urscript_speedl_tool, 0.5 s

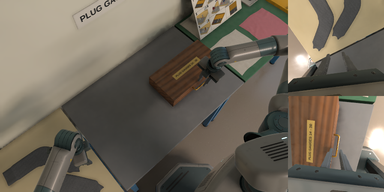R 287 1073 610, -7 99 9, 65 12 -75, 28. L -285 1018 202, 1 100 -1, -37 1 93, 50. Base. Camera 1176, -3 90 44, 100 3 0

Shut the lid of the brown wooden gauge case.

speedl(in_tool([-0.024, -0.026, -0.100, 0.00, 0.00, 0.00]), a=5) # right
rq_move(200) # right
speedl(in_tool([0.000, 0.000, 0.000, 0.00, 0.00, 0.00]), a=5) # left
rq_move(155) # left
set_base([0.000, 0.000, 0.000])
